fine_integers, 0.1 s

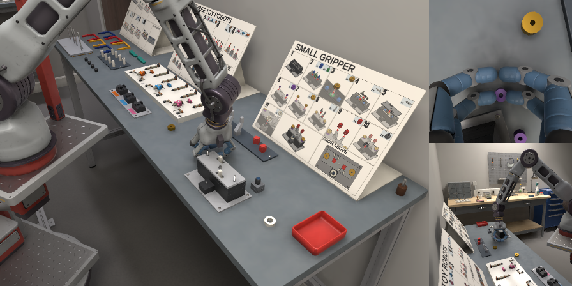R 672 291 5, -23 26 -94, 74 67 0, 1, tips 18 -11 128, 18 6 127, -18 14 130, -18 -14 130. Camera 1029 -471 619, -34 75 -56, 91 41 0
67173,29057,488,-11356,-25738,-2036,70,1835,-1080,12768,1842,590,12653,-1842,1404,12999,-1842,-1381,12993

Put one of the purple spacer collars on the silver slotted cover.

67172,29057,639,-11353,-25736,-2040,88,1834,-1132,12779,1842,604,12648,-1842,623,12625,-1842,-608,12663
